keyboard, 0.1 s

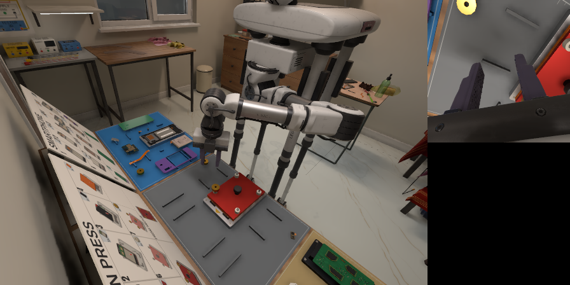R 18 476 507, 1 100 0, 99 -1 -13, 40. Base. Camera 556, 4 61 79, 100 -7 0

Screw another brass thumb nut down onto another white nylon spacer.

> a3 w14 q10
